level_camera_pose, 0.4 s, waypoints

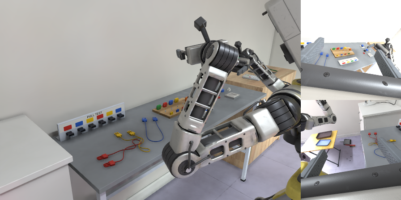R 363 286 1124, -68 18 -71, -73 -7 68, 110. L 150 131 783, -10 8 99, 98 -19 11, 110. Base. Camera 1405, 0 37 93, 100 0 0
R591572531432518429427493568110 L537533446490508599598481511110 B500500500

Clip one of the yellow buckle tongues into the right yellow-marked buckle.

R590572532432518429427493568110 B588497448
